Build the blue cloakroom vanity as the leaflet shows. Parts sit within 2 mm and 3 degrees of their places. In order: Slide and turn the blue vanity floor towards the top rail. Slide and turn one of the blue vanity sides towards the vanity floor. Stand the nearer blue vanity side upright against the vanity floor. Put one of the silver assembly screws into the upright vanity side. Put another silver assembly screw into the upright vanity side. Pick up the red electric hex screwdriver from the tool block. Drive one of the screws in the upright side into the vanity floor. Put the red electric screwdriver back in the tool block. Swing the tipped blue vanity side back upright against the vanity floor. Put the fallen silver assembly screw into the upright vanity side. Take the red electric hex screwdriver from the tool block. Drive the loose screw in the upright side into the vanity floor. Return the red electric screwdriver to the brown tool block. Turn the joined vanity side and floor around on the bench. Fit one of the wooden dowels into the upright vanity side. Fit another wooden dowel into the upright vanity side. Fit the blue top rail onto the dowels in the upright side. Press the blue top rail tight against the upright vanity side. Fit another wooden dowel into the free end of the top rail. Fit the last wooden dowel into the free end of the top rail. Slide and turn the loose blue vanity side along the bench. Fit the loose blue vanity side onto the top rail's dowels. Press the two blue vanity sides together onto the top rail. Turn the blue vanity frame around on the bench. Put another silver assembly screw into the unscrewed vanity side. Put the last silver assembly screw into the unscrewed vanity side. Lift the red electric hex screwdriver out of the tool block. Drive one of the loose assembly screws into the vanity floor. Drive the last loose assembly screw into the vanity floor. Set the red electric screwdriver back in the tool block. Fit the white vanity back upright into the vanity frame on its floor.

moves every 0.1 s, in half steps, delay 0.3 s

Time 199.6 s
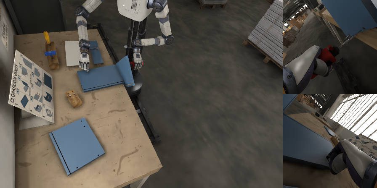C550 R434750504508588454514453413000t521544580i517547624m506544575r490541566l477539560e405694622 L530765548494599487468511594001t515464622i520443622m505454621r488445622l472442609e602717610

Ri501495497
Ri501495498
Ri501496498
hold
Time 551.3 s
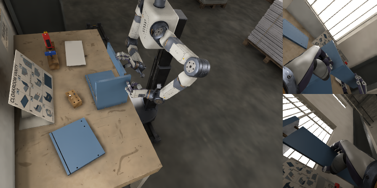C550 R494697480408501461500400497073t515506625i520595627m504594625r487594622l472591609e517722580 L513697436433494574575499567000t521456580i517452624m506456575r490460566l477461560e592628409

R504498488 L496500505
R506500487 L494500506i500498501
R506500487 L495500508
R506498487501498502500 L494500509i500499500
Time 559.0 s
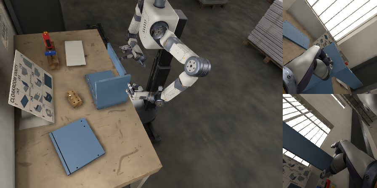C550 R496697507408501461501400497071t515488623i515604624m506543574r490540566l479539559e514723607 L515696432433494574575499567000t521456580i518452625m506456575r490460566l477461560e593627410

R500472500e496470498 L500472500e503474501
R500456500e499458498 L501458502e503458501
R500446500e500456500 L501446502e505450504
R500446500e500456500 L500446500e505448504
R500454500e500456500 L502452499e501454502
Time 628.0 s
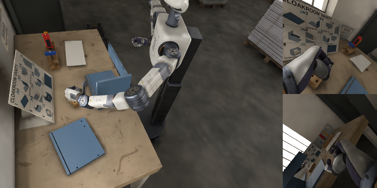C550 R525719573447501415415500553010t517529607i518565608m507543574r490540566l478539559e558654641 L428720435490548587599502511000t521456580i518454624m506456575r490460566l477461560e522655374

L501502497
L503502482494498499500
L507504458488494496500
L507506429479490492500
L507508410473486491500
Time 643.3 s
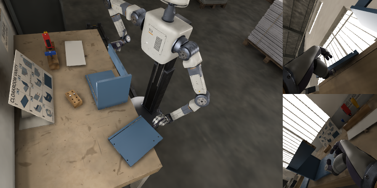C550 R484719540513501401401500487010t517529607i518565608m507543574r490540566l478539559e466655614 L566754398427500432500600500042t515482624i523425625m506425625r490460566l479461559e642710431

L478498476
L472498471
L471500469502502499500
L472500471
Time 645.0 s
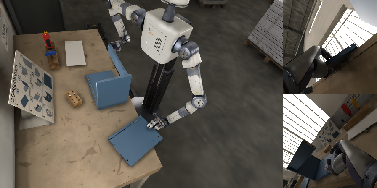C550 R484719541513501401401500487010t517529607i518565608m507543574r490540566l478539559e466655614 L557754390426501433500600501027t515475624i523433626m506433625r490460566l479461559e637712428

Lt500496500i500506500m500505500
Lt500496500i500506500m500505500
Lt500496500i500506500m500505500
Lt500494499i500504499m500503499
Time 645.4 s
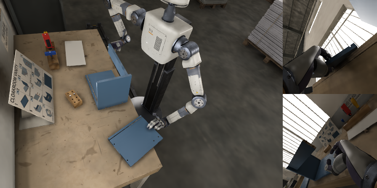C550 R484719541513501401401500487010t517529607i518565608m507543574r490540566l478539559e466655614 L557754390426501433500600501016t515470624i523439626m506439625r490460566l479461559e637712428

Lt502479492i498511495m499509495r500500497l500500498
Lt504466484i497517492m499515491
Lt505463481i496519491m499517490r500500497l501500497
Li496520491m499518491r500500497
Ll501499498
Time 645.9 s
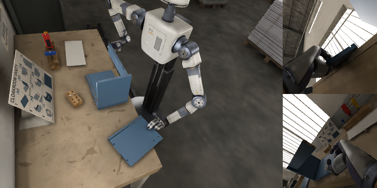C550 R484719541513501401401500487010t517529607i518565608m507543574r490540566l478539559e466655614 L557754390426501433500600500011t515467624i524442626m506441625r490460565l479461558e637712428

Lm496518491r500500497l500500498
Lr500500497l500500498
L500498500
L499484498506500494500m495517491r500499497l500499498
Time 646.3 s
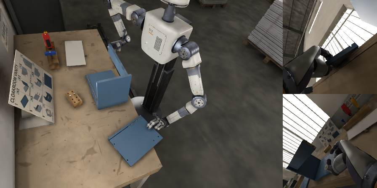C550 R484719541513501401401500487010t517529607i518565608m507543574r490540566l478539559e466655614 L557754389426500433500600501009t518467624i529443625m510442625r490460561l479460555e637712428

L497462495511500488500
L493432493516500480500
L489412490522500474500t503461481m495515492r499499499l500499498
L484404486527500471500
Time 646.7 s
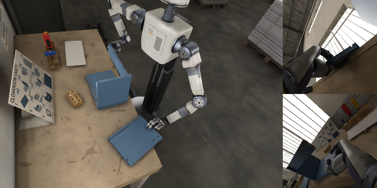C550 R484719540513501401401500487010t517529607i518565608m507543574r490540566l478539559e466655614 L557753389426505432503600504010t518468624i529444625m510443624r491459558l479460553e641708426

L479404482527502471500
L475408480527502471500r500499499
L470408474527502471500
L466412472527502471500
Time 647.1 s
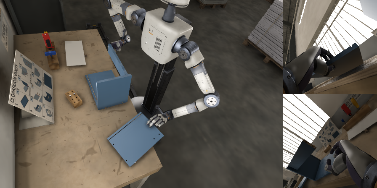C550 R484719540513501401401500487010t517529607i518565608m507543574r490540566l478539559e466655614 L555737387430529435520596520010t518469624i529444625m504444625r490458557l478459551e653687416

L462416467525500472500i491519492
L459422462527500471500
L455426460528500473500i490519491
L454434458526500474500
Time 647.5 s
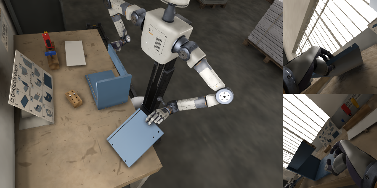C550 R484719540513501401401500487010t517529607i518565608m507543574r490540566l478539559e466655614 L549720381438554443540584537010t518469624i529444625m504444624r490457556l478459551e655666407

L457442459524500475500i490520490
L457450459523500476500
L455452455523500476500
L453458452523500476500t505460480i496519491m501516491
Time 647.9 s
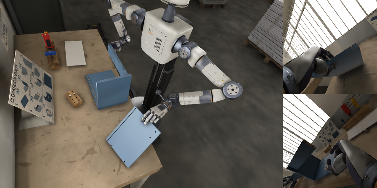C550 R484719540513501401401500487010t517529607i518565608m507543574r490540566l478539559e466655614 L540708374451574455554567551010t518469625i529445625m504444624r490457556l478459551e654656403

L448460448524500475500
L440462443528498473500t505461481m503517491e410550455
L435466442528500470500i492519490m505517490
L431470440528502470500t504460480i491520489
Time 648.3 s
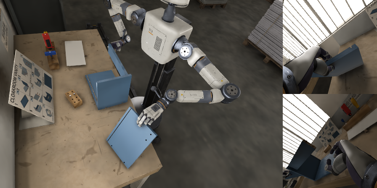C550 R484719541513501401401500487010t517529607i518565608m507543574r490540566l478539559e466655614 L531699365464588467564548560009t515469624i526445625m500444624r490457556l478459551e646664399

L430464438527502471500i493520490m501515492
L435454439527500471500i498517491m501516491
L460440452524496478500i499517492m500514492
L492432469522490486500i497518491m496511494
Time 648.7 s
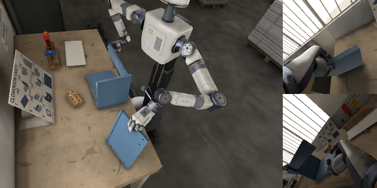C550 R484719541513501401401500487010t517529607i518565608m507543574r490540566l478539559e466655614 L519693354484598486571522567010t515469624i521444625m504444624r490457556l478459551e620671390

L544438498516480495500i495520490m495514493
L582452524513470499500t508462481i499518492m497516492
L595468542511464495500i503518493m499516492
L588480549512462493500
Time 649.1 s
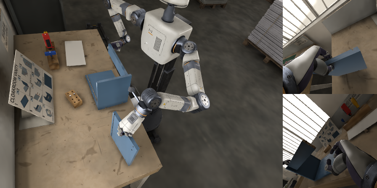C550 R483719540513501401401500487010t517529607i518565608m507543574r490540566l478539559e466655614 L513683346498600503570499571010t512467624i518443625m507441625r490457556l478459551e605666386

L580488556510462489500t504463481i500520491e558482509
L577494558505462490500i497522490m501516492e559478510
L583494563499460491500
L589496566496460493500i501521491m499514492
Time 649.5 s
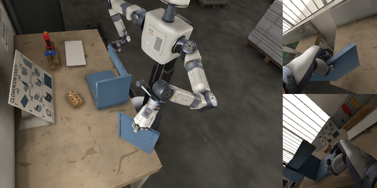C550 R484719540513501401401500487010t517529607i518565608m507543574r490540566l478539559e466655614 L531678354499599510551491586010t516467624i523442626m504443625r490457556l478459551e618663387

L596496569492462498500t501462481m496512494
L594496566487466501500m497515492
L575496554487474501500t504463481i503520491m500516491
L552496541488482500500
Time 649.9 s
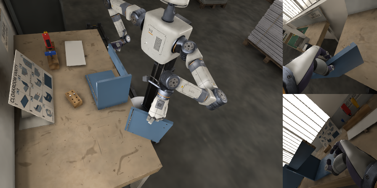C550 R484719540513501401401500487010t517529607i518565608m507543574r490540566l478539559e466655614 L548677366502600509525491596010t515467624i518442625m506442625r490457556l478459551e633658391

L526498522494490502500i502521491m499515492
hold
hold
L500496500502500499500
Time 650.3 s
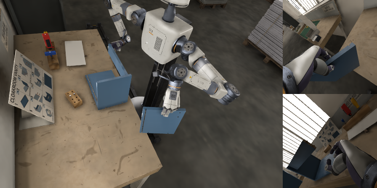C550 R484719541513501401401500487010t517529607i518565608m507543574r490540566l478539559e466655614 L562677376499600500509500600010t515467624i521442626m507442625r490457556l478459551e645653397

hold
Lm497519490
hold
hold
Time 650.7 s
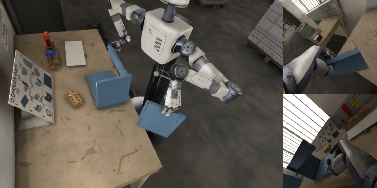C550 R484719540513501401401500487010t517529607i518565608m507543574r490540566l478539559e466655614 L562678376499600500508500600009t512466624i525444625m508440626r490457556l478459551e645653397

L498494501t510464481
R501490502e500490500 L500486500e499488498
R501474502e500474500 L501470502e499474498
R501458502e500458500 L501452502t512463481m494520489e497464499
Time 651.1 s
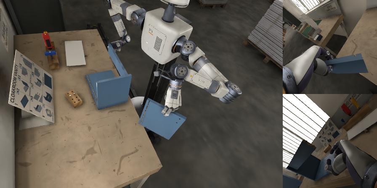C550 R484719540513501401401500487010t517529607i518565608m507543574r490540566l478539559e466655614 L562678376499600500508500600008t510466623i525445625m511440626r490457556l478459551e645653396

R501446502e500446500 L499440503e493458497
R498446501e500446500 L501442502e496452498
R498454501e500454500 L500450500e500454500
R501458502e500458500 L500454500e500456500
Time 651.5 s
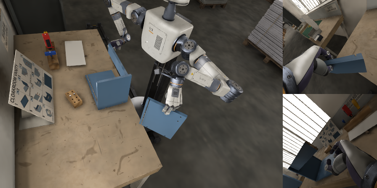C550 R484713540513501401401500487010t517529607i518565608m507543574r490540566l478539559e466647614 L562671376499600500508500600009t511466624i525445625m509440626r490457556l478459551e644647396

R501456502e500456500 L501450502t510462480e499456498
R501460502e500460500 L501454502e499458498
R499464503e500464500 L499460503e500462500
R498470501e500470500 L499466503e501462502
